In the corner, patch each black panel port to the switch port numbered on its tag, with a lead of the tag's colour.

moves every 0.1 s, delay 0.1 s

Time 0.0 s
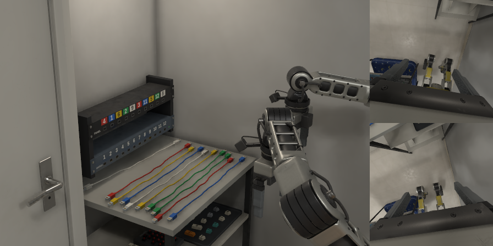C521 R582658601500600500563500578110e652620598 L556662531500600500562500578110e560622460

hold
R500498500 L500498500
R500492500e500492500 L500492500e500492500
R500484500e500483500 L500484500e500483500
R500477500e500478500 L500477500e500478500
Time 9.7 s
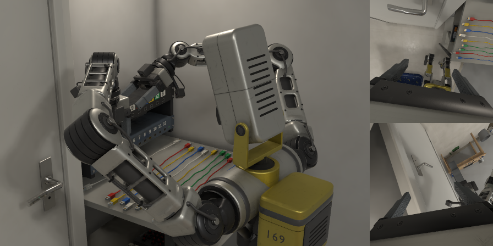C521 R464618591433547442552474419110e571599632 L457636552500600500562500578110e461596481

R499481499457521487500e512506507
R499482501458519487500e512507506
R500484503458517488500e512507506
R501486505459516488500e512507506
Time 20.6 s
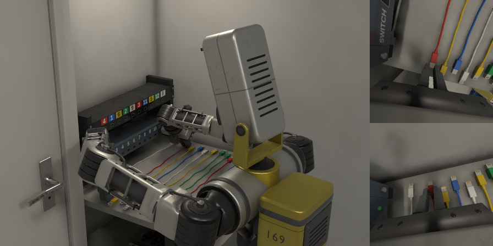C521 R506705718533576555586501448013e546661644 L443706614506599511589500454010e453639538

R504472494500498500500 L508471497
R507461489500494500500 L516457491500502500500
R508458483499488500500 L523451485500504500500e497467483
R508458478499484500500 L528449481500506500500e498464479
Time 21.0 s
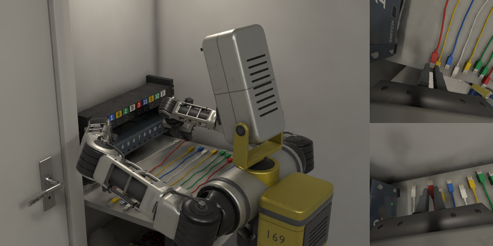C521 R507695716531576557588501452013e553658648 L447696612506599511588500453010e452633535

R505461474500480500500 L530451477499507500500e500467479
R496470466500477500500e534491506 L524458474499508499500e498474476
R486479459499474499500e524493504 L517466472500508499500
R476488453499473499500e515498501 L510475470500509499500
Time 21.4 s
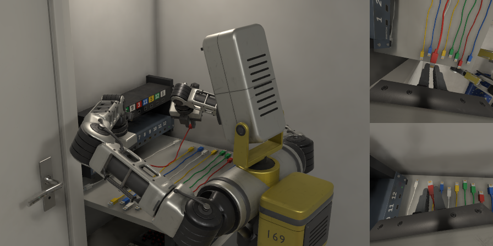C521 R510680707516576563597501474013e570654653 L457677605506599511584501446010e452619525

R471495450500472500500e507502501 L505482470499509500500
R469499449500472500500e502501500 L502485471500509500500
R468501449499472499500e499502500 L502488471499509500500
R466498449499472500500 L502485471500509500500
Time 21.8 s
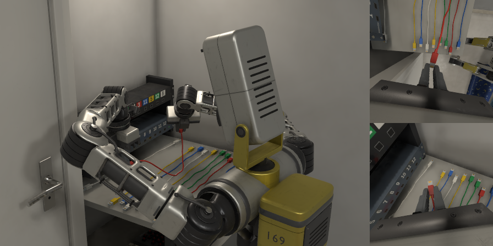C521 R499676684488576564598500518013e574655653 L461667591508599510575501434010e449615513

R468499449499472500500 L502487471500509499500
R469499450500473500500 L501486471499508499500
R468499450500473500500 L501486471499508500500
R467500451499472500500 L502486471500509500500
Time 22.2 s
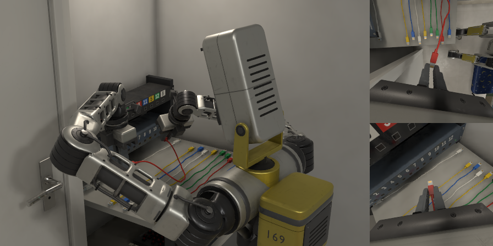C521 R487675665467577555585500552013e571655653 L462661580509599509568500426010e447613502

R466503455499473500500e483501497 L502487472500509500500e499497475
R463511471500480500500 L501489478500506500500
R462519489500487501500 L501493485499504500500
R465525505500493501500
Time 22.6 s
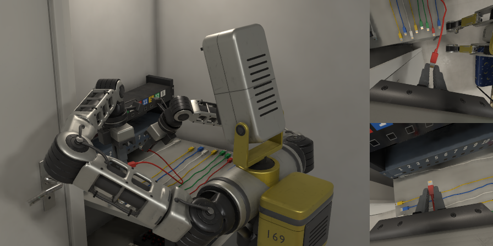C521 R471676644447577537557500582013e563656651 L463655567510599508557501418010e446612492

R470524515 L500499498
R476517516500500500500 L500500500
R482509513 L500500500
R491503508
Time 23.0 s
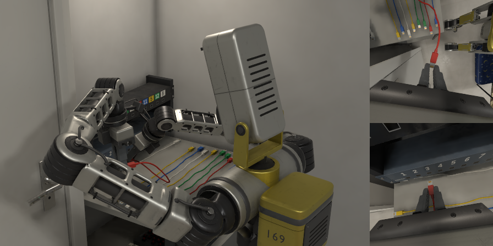C521 R457686647445577533552500586013e555661648 L463654565510599507556500417010e446612491

hold
R500500501
hold
hold
R498500502500501501500
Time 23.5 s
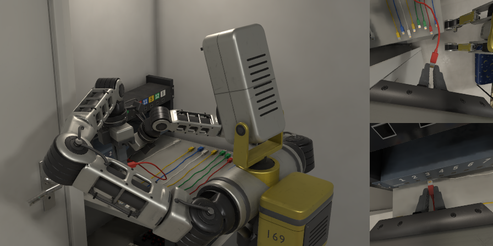C521 R455687649445577533552500586013e553661648 L463654565510599507556500417010e446612491

R495501504501501501500
R494501505
R494500504
R494499504
